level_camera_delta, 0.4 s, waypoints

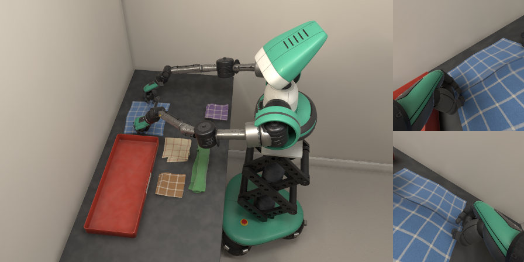R -273 1366 1490, -1 98 -18, -100 1 10, 6, tips 16 32 123, 16 61 124, 6 43 68, -9 40 61, -21 40 55. L -290 1366 1267, 3 99 17, 99 -2 -10, 0, tips 16 -35 122, 17 -58 123, 6 -43 68, -10 -40 60, -21 -40 55. Base. Camera 2229, 0 74 68, 100 0 0

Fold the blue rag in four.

R500502500500500500504t499497501i499502501m500500500r500501500l500500501 L500502500500500500505t499503501i499498501m500500500r500499500l500500501 B500500500
